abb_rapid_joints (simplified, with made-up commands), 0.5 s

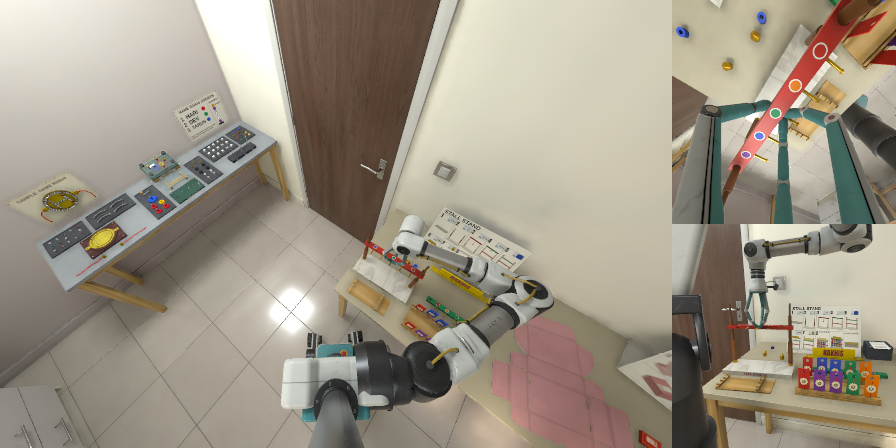R joints 78 69 -89 128 81 -84 -87, 448 -289 211, -1 3 -100, -84 54 2, 17, tips 0 -29 199, 2 4 199, -10 4 197. Torso joints 468. Base. Camera 46 -13 1199, 53 -1 -85, -3 -100 -1
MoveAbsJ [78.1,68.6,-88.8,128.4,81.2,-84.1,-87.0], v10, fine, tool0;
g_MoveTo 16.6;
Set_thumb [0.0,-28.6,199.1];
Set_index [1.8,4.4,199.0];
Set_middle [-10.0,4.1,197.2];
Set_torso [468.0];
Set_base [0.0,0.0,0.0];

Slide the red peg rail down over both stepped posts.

MoveAbsJ [72.5,67.5,-92.1,126.1,74.1,-78.2,-86.9], v150, fine, tool0;
g_MoveTo 1.4;
Set_thumb [1.0,-4.4,192.2];
Set_index [-12.7,-19.5,187.3];
Set_middle [-0.6,-6.6,192.2];
Set_base [-0.1,-0.1,0.0];
